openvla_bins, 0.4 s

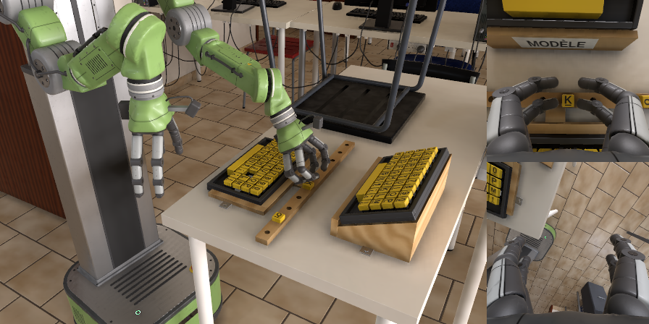R -156 11 860, 6 85 52, -11 52 -85, 126, tips 18 -74 147, 18 74 147, -18 74 147, -18 -74 147. L 175 36 1107, 49 86 16, -55 45 -71, 26, tips 18 21 131, 18 -21 131, -18 -22 131, -18 21 131. Base. Camera 653, -4 -86 -51

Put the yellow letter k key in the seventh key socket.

128 128 128 128 128 128 255 128 128 128 128 128 128 128 128 128 128 128 128 127 134 131 128 126 127 52 128 128 128 128 128 128 128 128 128 128 128 128 128 128 128
